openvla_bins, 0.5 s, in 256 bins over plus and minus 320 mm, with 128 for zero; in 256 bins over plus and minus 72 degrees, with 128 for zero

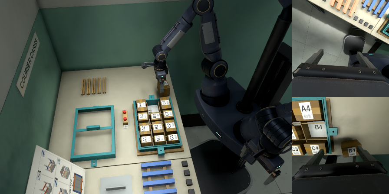R 81 -79 1433, 4 68 74, -18 -72 67, 110. L 394 255 882, 1 67 74, -45 -66 60, 110. Base. Camera 1135, 0 -67 -74

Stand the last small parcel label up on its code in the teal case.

138 120 146 127 119 123 254 128 128 128 128 128 128 255 128 128 128
